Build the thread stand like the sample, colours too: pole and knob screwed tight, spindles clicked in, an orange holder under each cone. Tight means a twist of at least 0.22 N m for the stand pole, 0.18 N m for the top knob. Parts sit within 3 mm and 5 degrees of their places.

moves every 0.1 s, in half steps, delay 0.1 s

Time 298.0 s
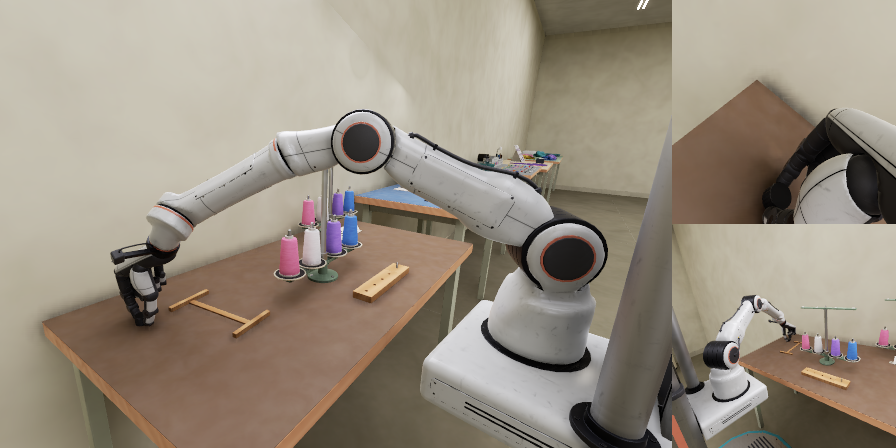C515 R388608429501600500414500551011t521544676i522590678m509562601r486557590l470556581e512502398

R503494501500498500500i503482495m500500496r500500496
R507482503m500500496r500501496l500501497
R515468507500496500500m500500496r499501496l500501497
R531452517500498500500m500500496r499501496l500501497
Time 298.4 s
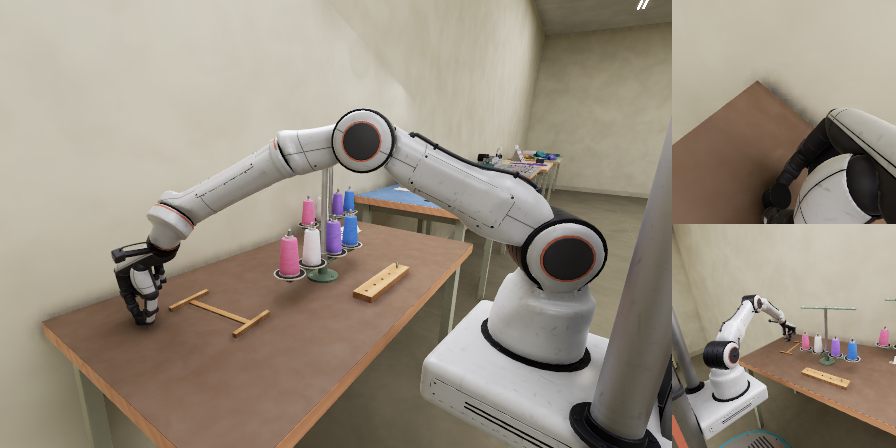C515 R388606430501600500414500551011t521543676i522590678m509562596r486557585l470557577e513501398

R549440529500502500500m500500496r499501497l500501497
R562430537500506500500
R566426539499510498500m500501497r500502498l500501498
R566422542499512498500
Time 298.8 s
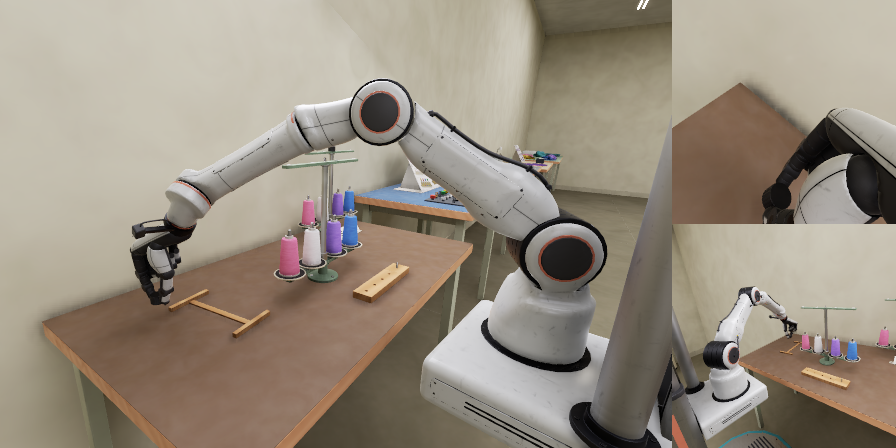C515 R397594435500600501414499552011t521543676i522590678m510562591r486558581l469559573e521489400

R564422543499514498500
R562422545501516497500m500501500r499502499
R561420543501518497500
R559420544501518497500
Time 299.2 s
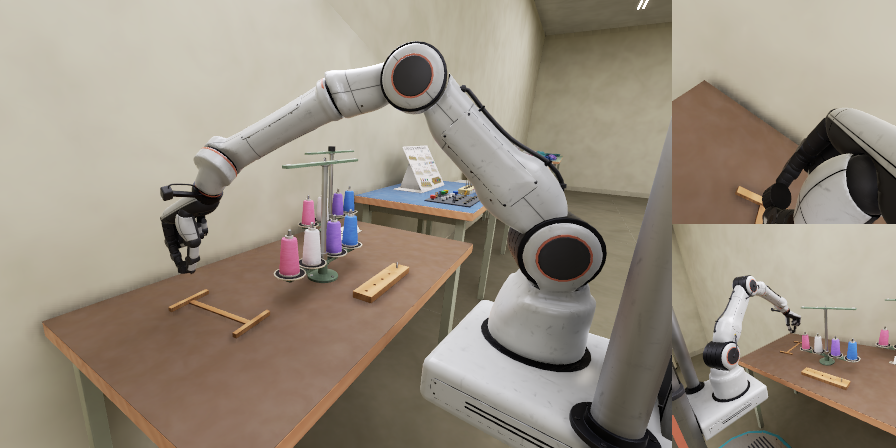C515 R413576446499600501421499562012t521543676i522590678m510564589r485561580l469559572e536473400

R559420544501520497500
R558418545499520498500
R556416546499520498500
R555416547501522497500
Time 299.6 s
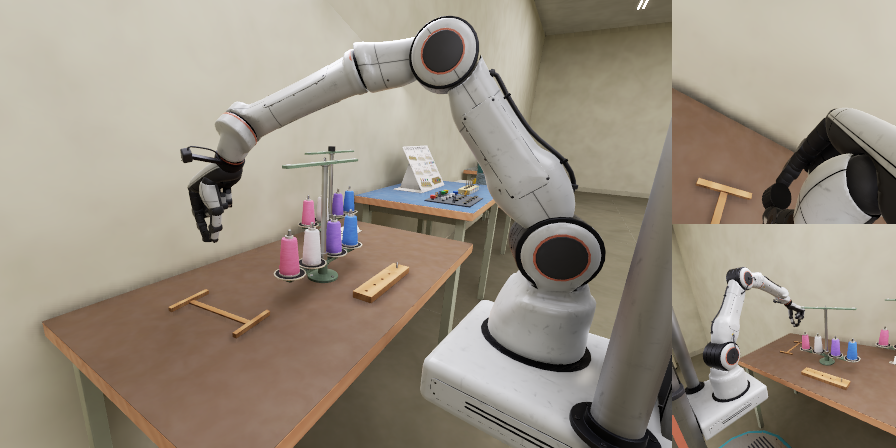C515 R425558456499600500431499572012t521543676i522590678m510564589r485561579l469559572e546466399

R555416547501524497500
R555418547501524497500
R556418549501524497500
R557418548499524498500
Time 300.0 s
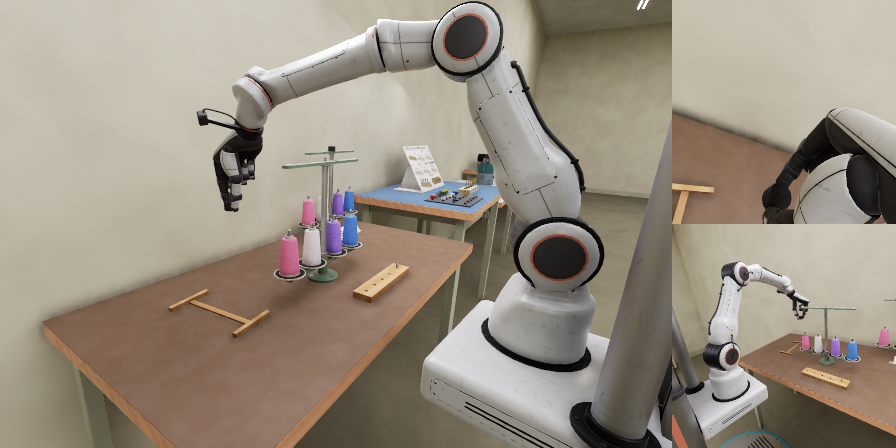C515 R435543465500600501443499582012t521543676i522590678m510564589r485561579l469559572e552463399

R558420550499524498500
R560424551501524497500
R562428552501524497500
R567432551501524497500
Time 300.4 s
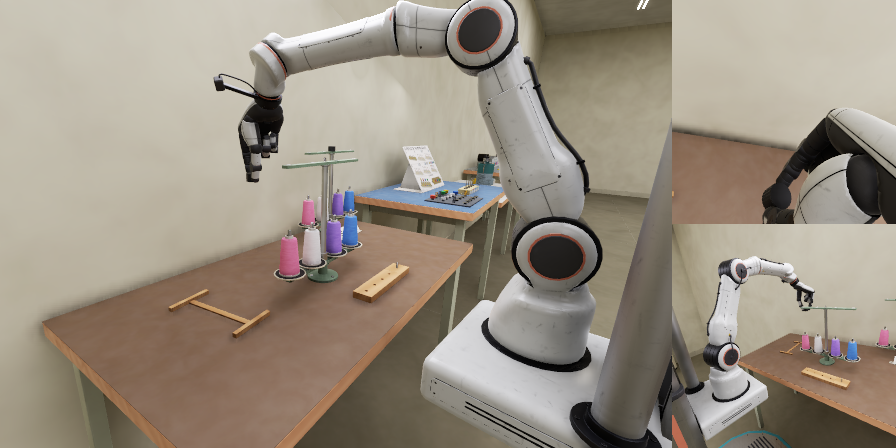C515 R449524477500600500461500592012t521543676i522590678m510564589r485561579l469559572e558460400

R572434552502524499500
R578442553502524499500
R582452553501522497500
R585460553499520498500
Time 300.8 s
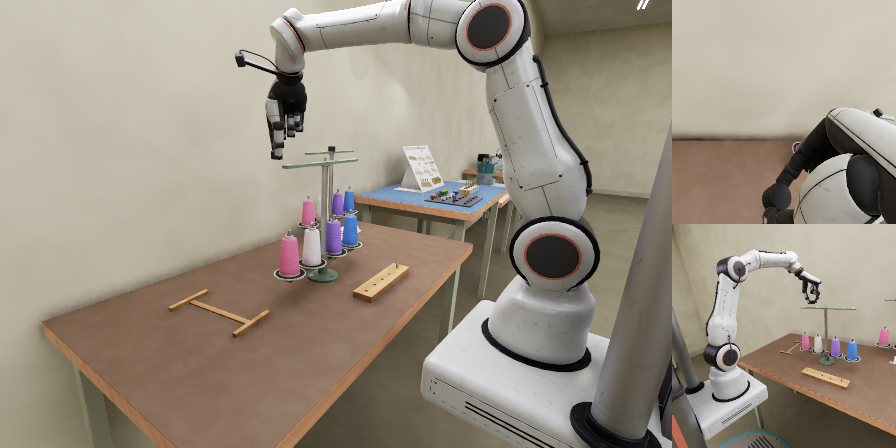C515 R464511489500600501478499598012t521543676i522590678m510564589r485561579l469559572e563459400

R591468551499518498500
R592480546502514499500
R588490539502510499500
R565502528501508497500
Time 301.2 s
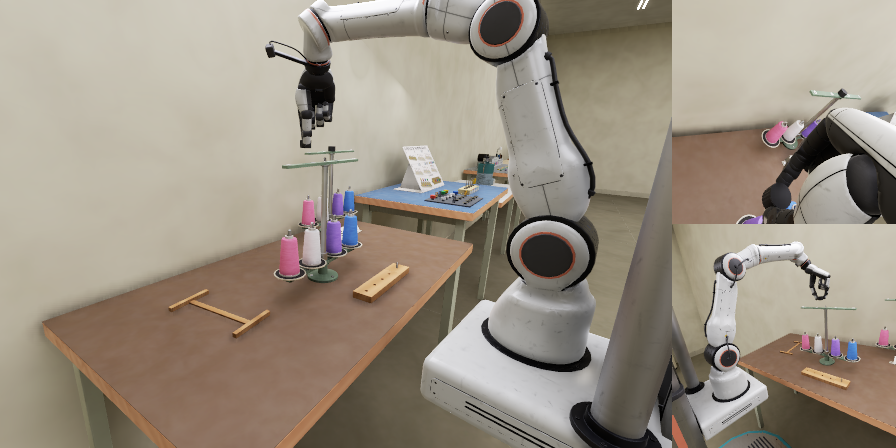C515 R484505500499600500490500599012t521543676i522590678m510564589r485561579l469559572e571457400

R542512519
R519510506
R507502500t503519495
hold
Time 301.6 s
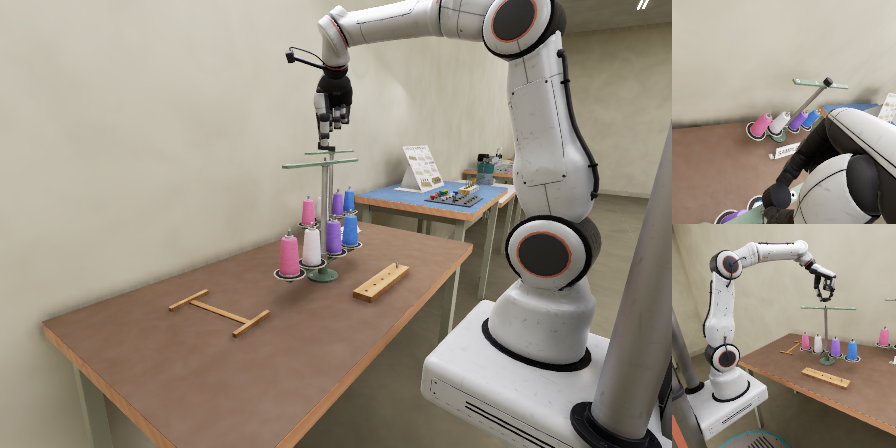C515 R491507503500600500492500600012t521543676i522590678m510564589r485561579l469559572e573456399

R502498499
hold
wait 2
R502500499
hold
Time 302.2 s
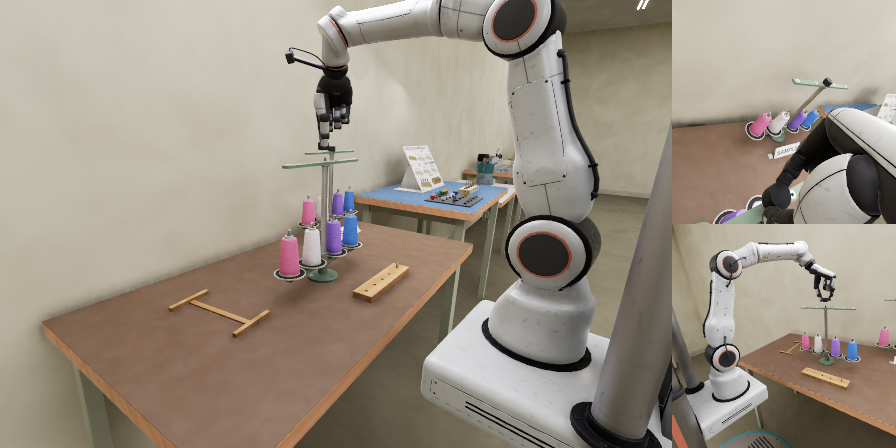C515 R491507503501600500492500600012t522544676i522590678m510564589r485561579l469559572e573456399

hold
hold
R507506495
R510514493
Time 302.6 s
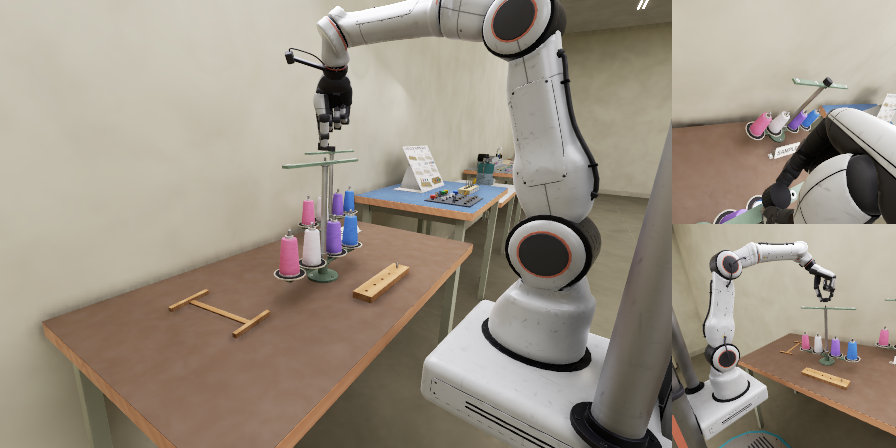C515 R491508503501600500492500600012t522544676i522590678m510564589r485561579l469559572e573456399

R509516496
R506512498
R503506498
R503502498
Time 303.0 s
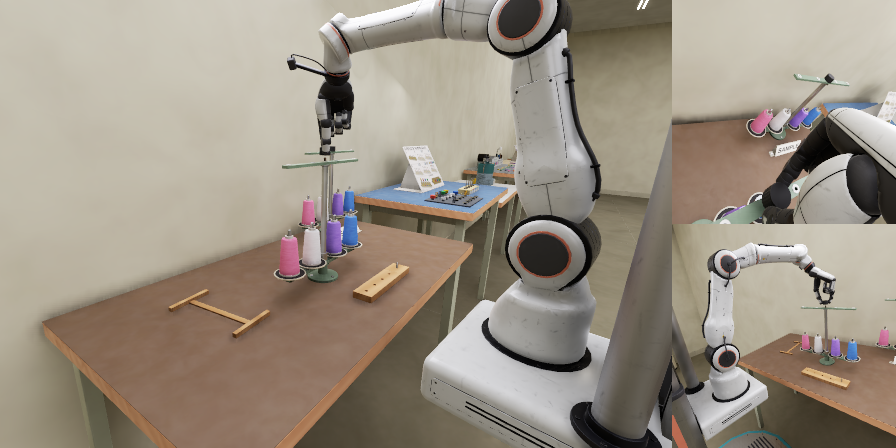C515 R493511502501600500492500600012t522544676i522590678m510564589r485561579l469559572e574456398

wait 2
R502500499
R503504501502500499500
R503508501
R502508499
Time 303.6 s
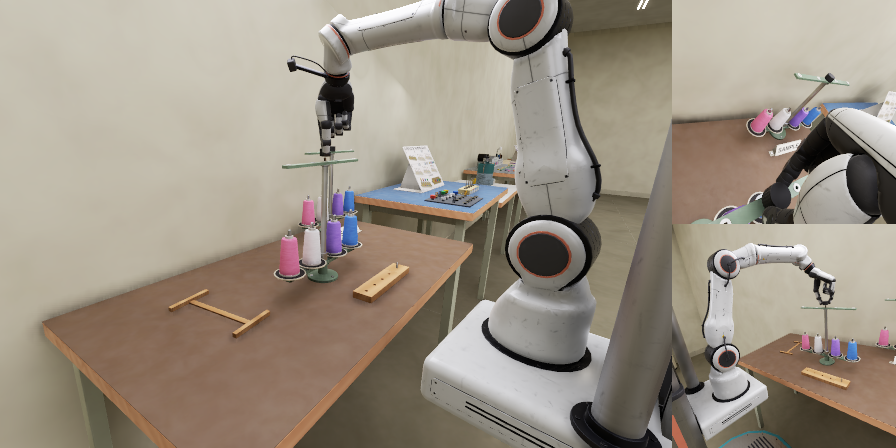C515 R493512503501600501492499600012t522544676i522590678m510564589r485561579l469559572e574456398

R502508499
R502508499
R502506499
hold
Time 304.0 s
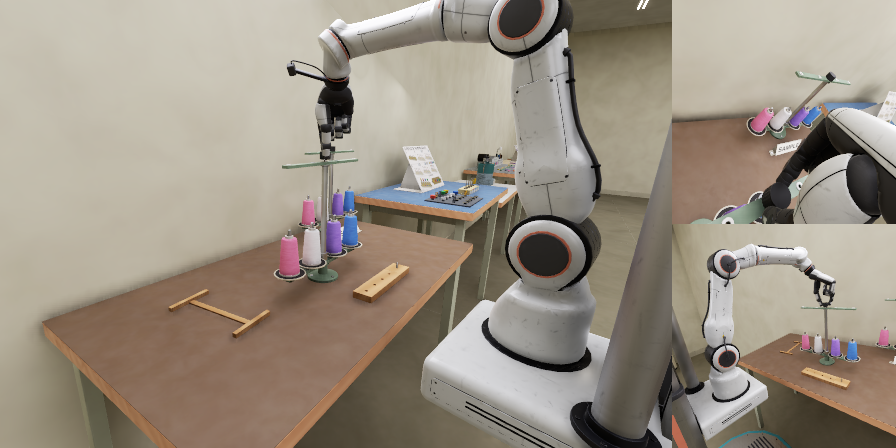C515 R493514503501600501492499600012t522544676i522590678m510564589r485561579l469559572e574455397

hold
R502500499500516500500
R502500499500532500500
R502500499500538500500
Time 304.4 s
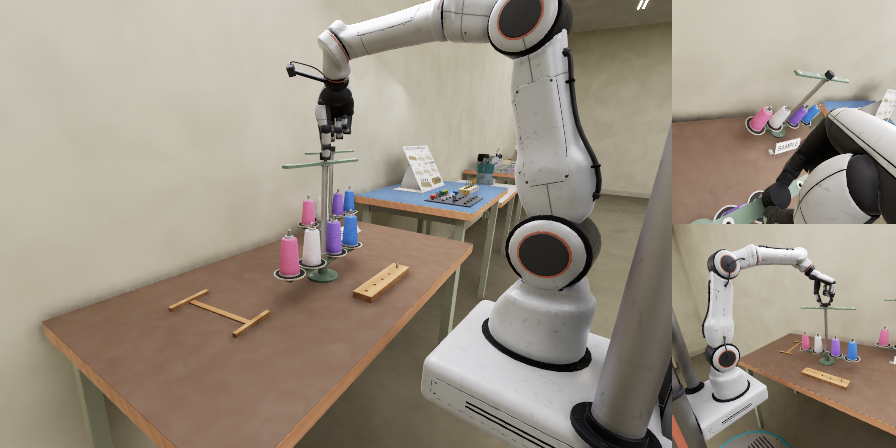C515 R493515503501600501501499600012t522544676i522590678m510564589r485561579l469559572e572456399

R502500499500538500500
R502500499499538498500
R501500497499538498500
R502500499499538498500
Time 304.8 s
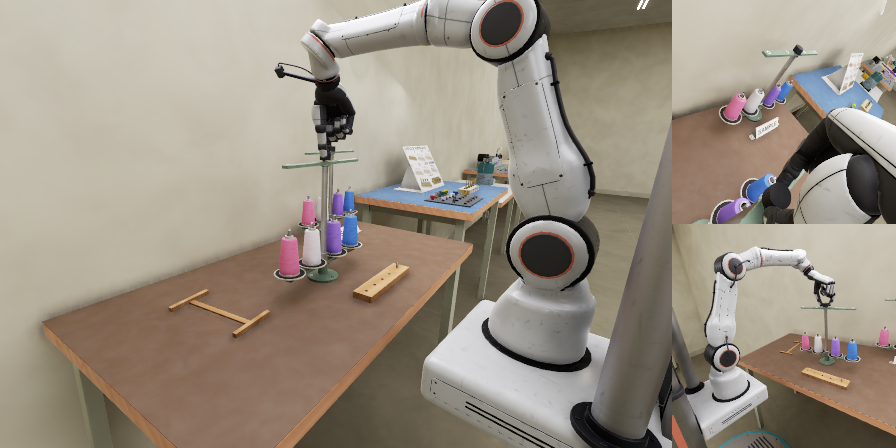C515 R493514503501600501526499597012t522544676i522590678m510564589r485561579l469559572e567458402

R502500499500538500500
R502500499500538500500
R502500499499538498500
R500500500499538498500
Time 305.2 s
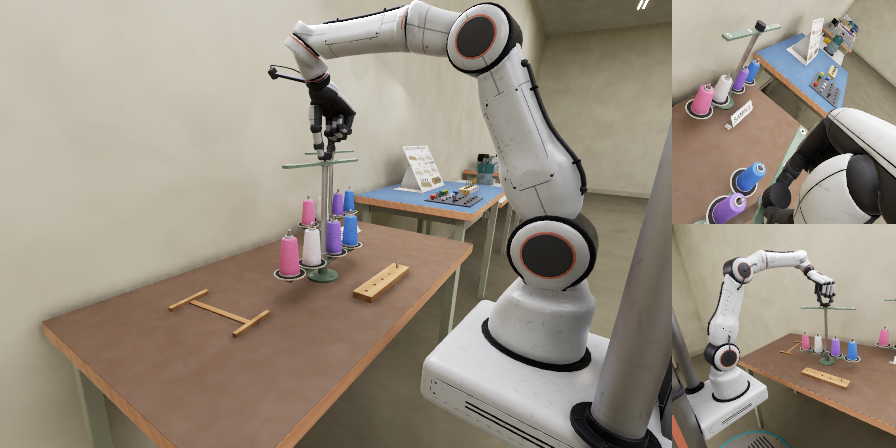C515 R493514502501600501555499583012t522544676i522590678m510564589r485561579l469559572e557463408

R502502499499536498500
R502500499499522498500
hold
hold
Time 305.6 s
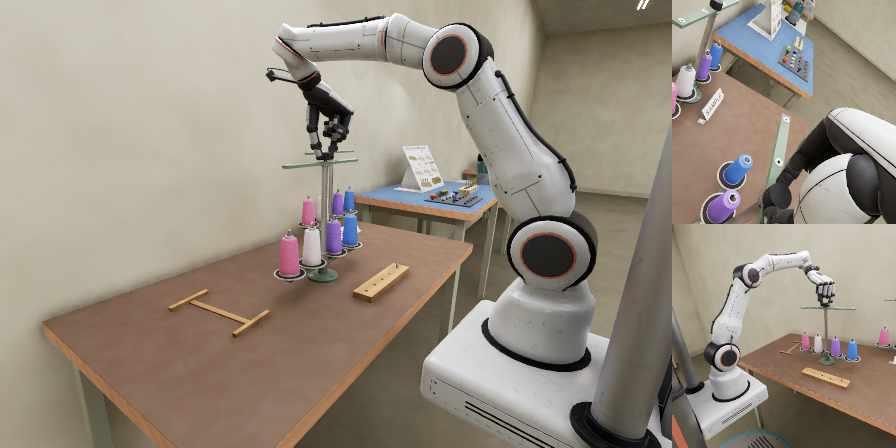C515 R492514503501600501571498570012t521544676i522590678m510564589r485561579l469559572e552467412

hold
Rt502509498i501491498
R502498499t499500500i500499500
Rt500499500i500501500
R502498499t500499500i500501500
R503488498t500498500i500502500
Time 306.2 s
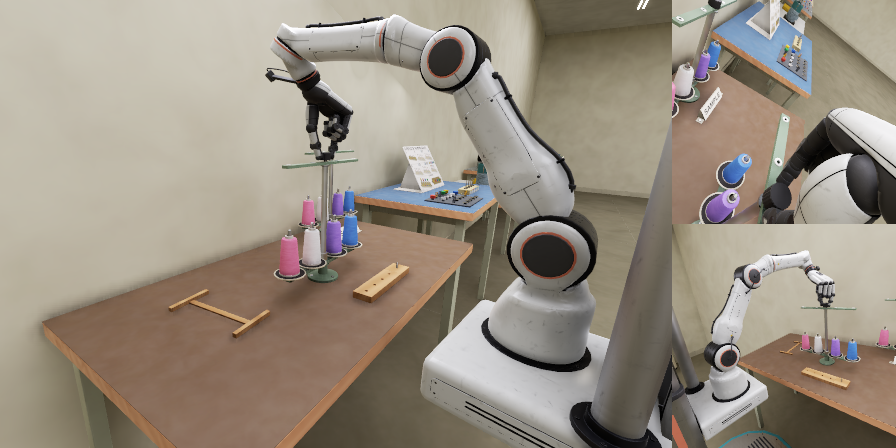C515 R492514503502600500571498570015t521542677i522592678m510564589r485561579l469559572e552468412

R503476498t500497500i500502500
R503468498502500499500t500492500i500508500m500498504r500497504l501498505
R504468495503500498500t501492500m500498509r501496505
R510474486505500494500m499499508r500500507l501497508
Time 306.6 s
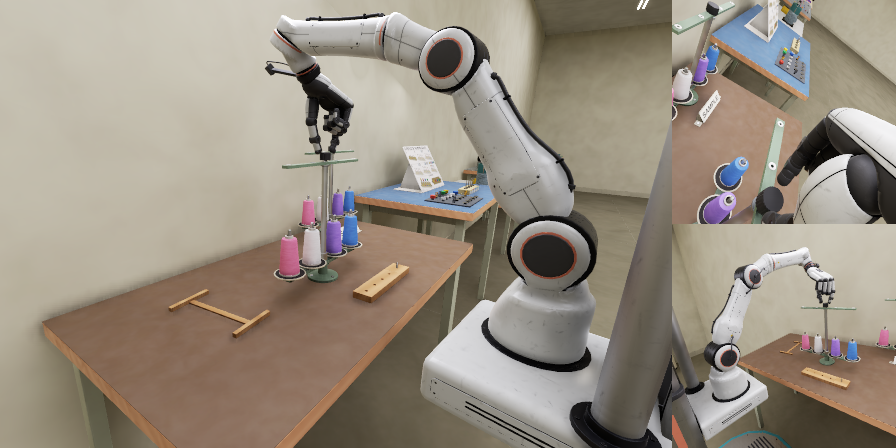C515 R492509502503600501571497570023t521536677i522598679m510562592r485559582l469558575e551468413

R517476479507502493500m499500509r500499505l500499505
R513486484t500499500m500500507l500500504
R508494494m500499505r500500503l501500502
R503500501499500498500m500500503r500500503l501500502
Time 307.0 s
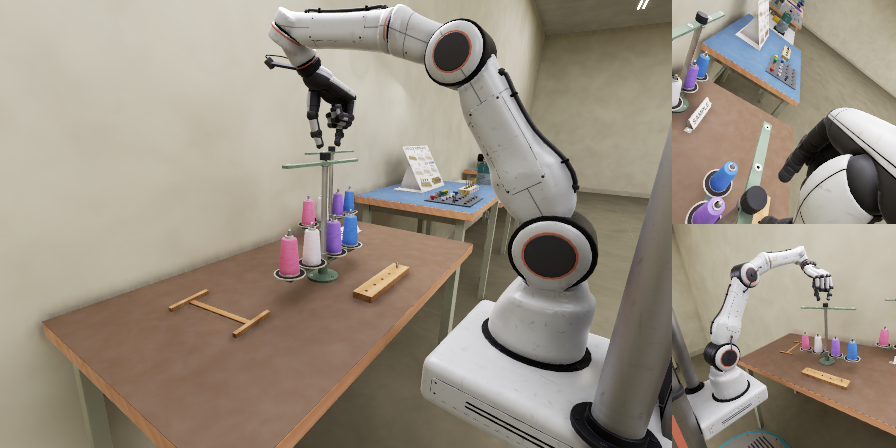C515 R495505499506600505572492569027t522532677i522601679m509561604r486557589l469556582e553466410

Rr500500503l501500502
Rr500500503l501500502
hold
Rt521508500i499516500m500500508r500500503
Rt556534490i500546494m498516545r500499523l500498509
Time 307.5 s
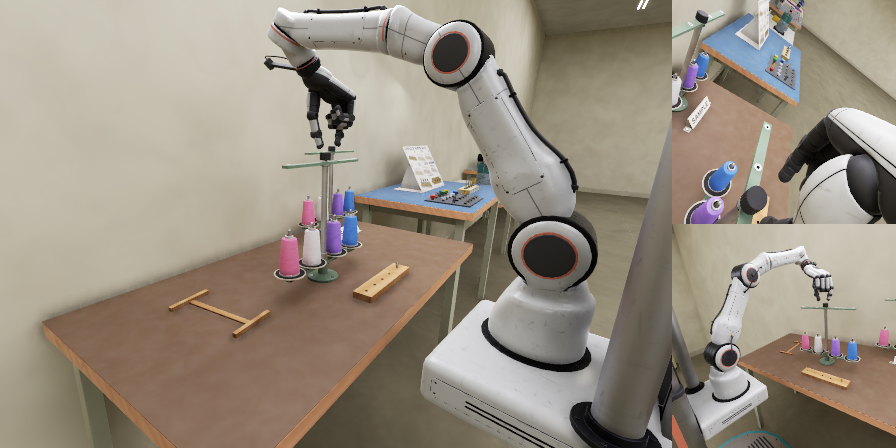C515 R495506499507600505572492569028t523533677i522602679m509561605r486558593l470556584e552466410

Rt570563468i508574480m495577572r495535568l495509540
Rt547581446i511573467m497638537r489608565l482556561
Rt499582438i512545473m500632486r491636519l470607530
Rt480552461i509519485r496598478l480602492
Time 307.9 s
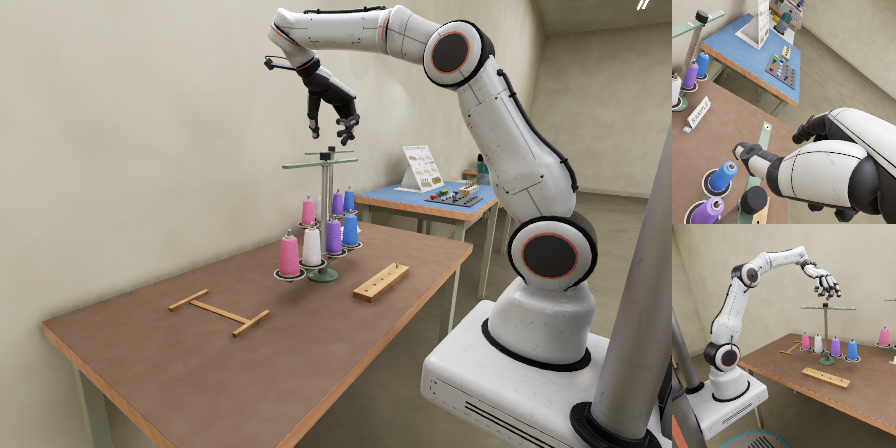C515 R495506500507600505572492569049t601610633i530688653m504675674r477634672l453589645e552466410

Rt483521485i506511489r500539477l492553476
Rt492505499m500505495r499512489l502512490
R502496496502500499500m500502498r499508492l502506494
R507486485507498495500
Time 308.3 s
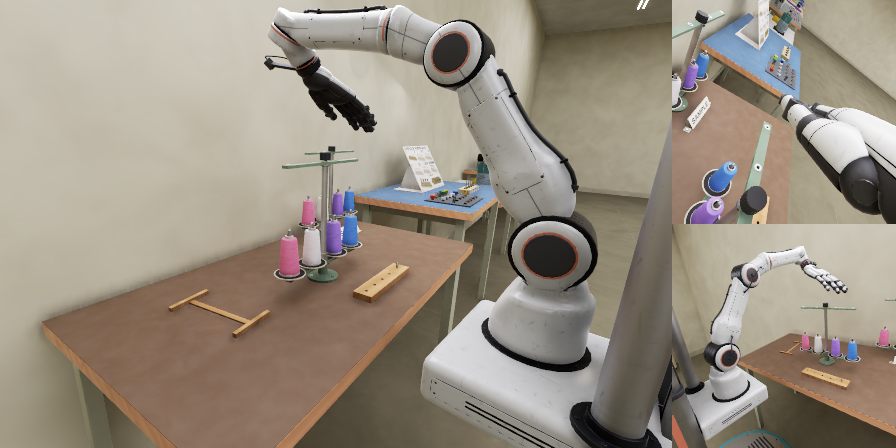C515 R495505499507600505572492569042t580647606i538703638m506718645r475701643l443669626e552466410

R511478470510496490500
R519494446516496484500
R524522430518498480500
R526550429520496479500
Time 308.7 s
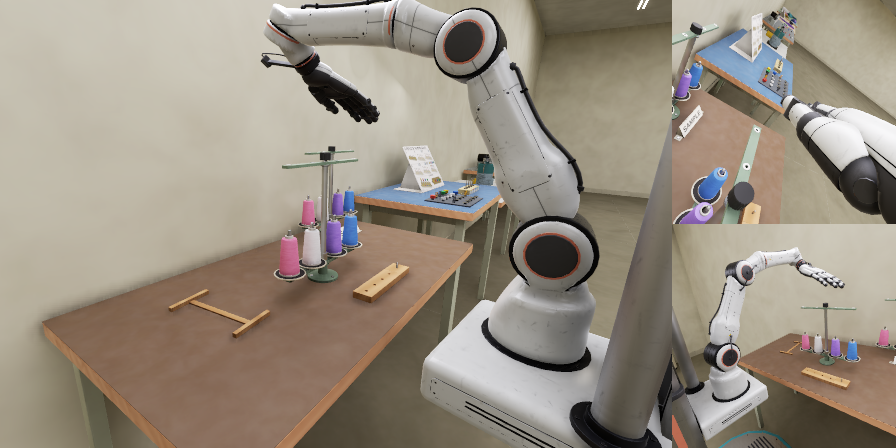C515 R498504491515598515568479570042t579647606i538704638m506718645r475706638l443674621e559461400

R528574439518494480500
R532588451516496481500
R534592462514496485500
R531592471513500486500
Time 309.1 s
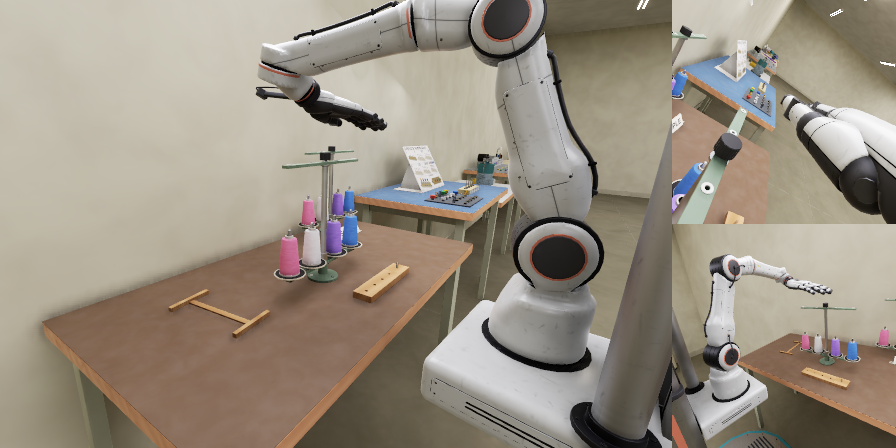C515 R504517481526592529562461568042t579647606i538704638m506718645r475706638l443674621e564457394

R529586478509506489500
R520572486506508491500
R511550495503508493500
R506528498501506497500
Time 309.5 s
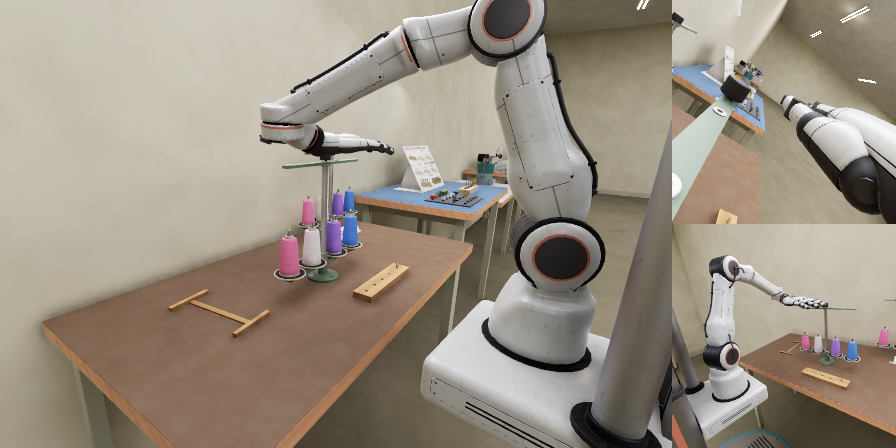C515 R510537476535586537560449562042t579647606i538704638m506718645r475706638l443674621e560459394

hold
hold
R502498499500500500500
hold
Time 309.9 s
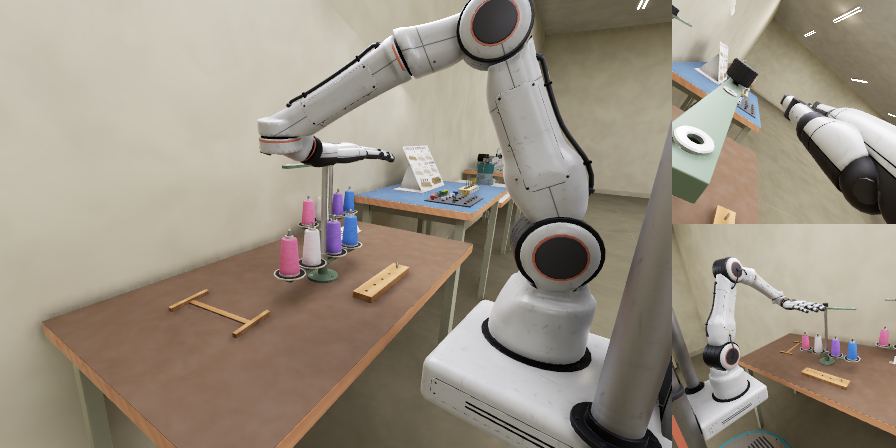C515 R511539476537586536561449561042t579647606i538704638m506718645r475706638l443674621e559459394

R501498502
R500498514
R497498531497502499500
R501498555
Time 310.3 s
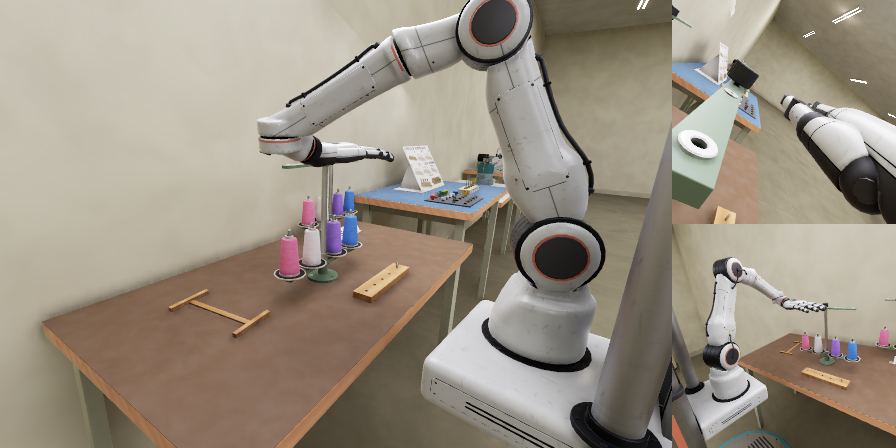C515 R510539477537586536561448561042t579647606i538704638m506718645r475706638l443674621e558460395

R511498575500500500500
R523498583
R530498582
R509498559
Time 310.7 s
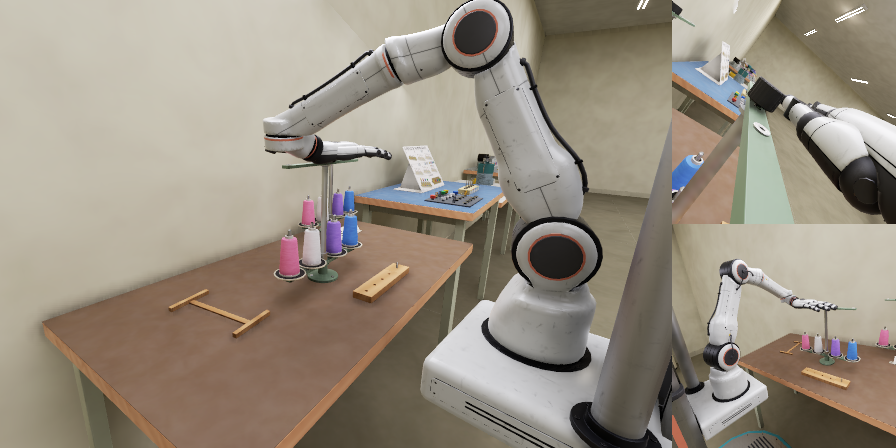C515 R513539494538586534561449561042t579647606i538704638m506718645r475706638l443674621e556462402

R481498535
R471498503
R470496484
R467494474t507498499
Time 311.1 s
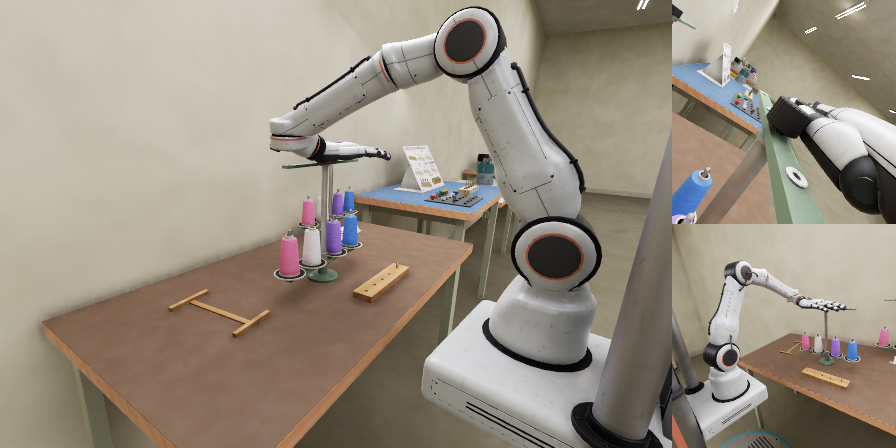C515 R511540499535587536562450560040t573649606i538704638m506718645r475706638l443674621e554463403

R468494471t508497499
R472498470t510497499
R471498469t511497499
R471496469
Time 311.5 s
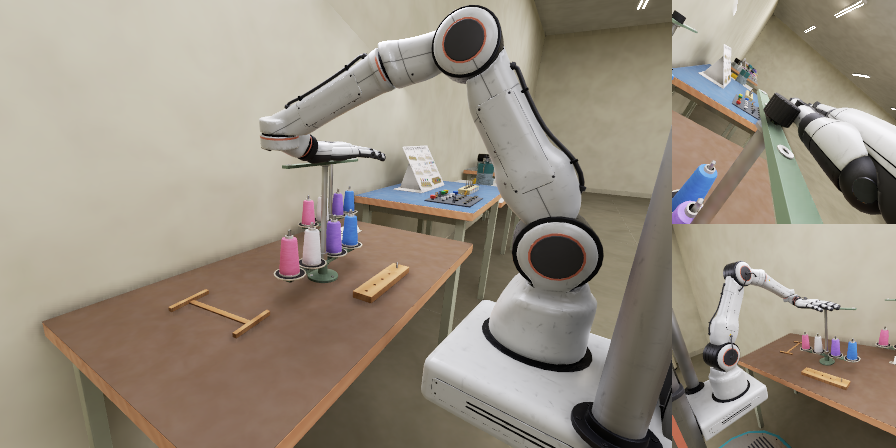C515 R506540493534587536563450559039t572650606i538704638m506718645r475706638l443674621e552464402

R473496468t513496499
R473498468t511496499
R476498468t510496499
R498500470t517493499
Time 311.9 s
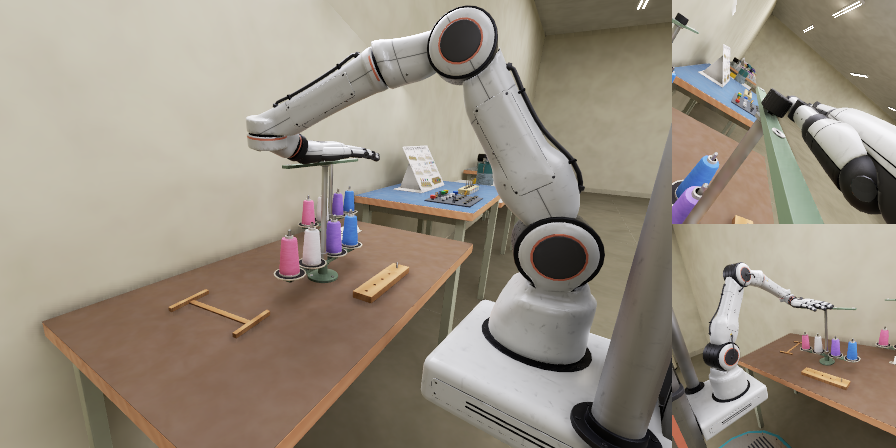C515 R501539487535586536563450559040t574650605i538704638m506718645r475706638l443674621e550465400

R526500477t518493499
R550500512t511495500
R561498553
R558498577t495502501
